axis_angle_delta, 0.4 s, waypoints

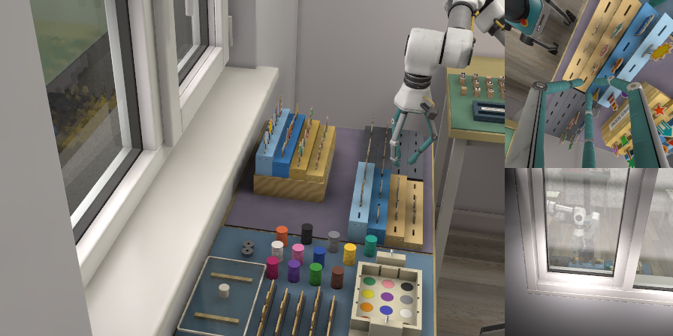R 528 2 95, 4 -1 -100, 99 10 3, 26, tips 0 -20 199, 17 10 200, -17 10 200. Base. Camera 453 1395 937, 26 -80 -54, -95 -31 0

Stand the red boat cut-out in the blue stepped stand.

position: 6.0 -14.5 -2.9; rotation: 0.29 0.92 -0.24 1.9; gripper: 2.7; thumb: 0.0 0.0 0.0; index: 0.0 0.0 0.0; middle: 0.0 0.0 0.0
base: 0.0 0.0 0.0
